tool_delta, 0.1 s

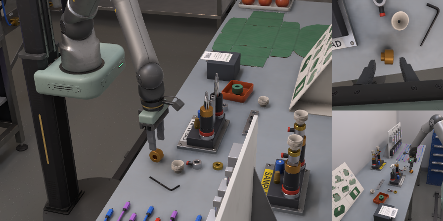R -64 928 1418, 4 100 -1, -39 0 -92, 50. Base. Camera 999, -2 50 87, 100 4 0

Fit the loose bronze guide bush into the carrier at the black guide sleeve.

R500503501503514468503 B500500500
